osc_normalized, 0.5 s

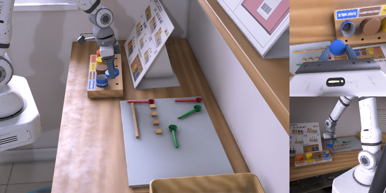R 469 6 936, 13 -5 -99, 34 94 0, 52. Camera 65 -1147 1626, 35 76 -55, 91 -42 1

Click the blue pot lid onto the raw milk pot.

[-0.157, 0.288, -0.092, -0.008, -0.028, 0.000, 0.24]
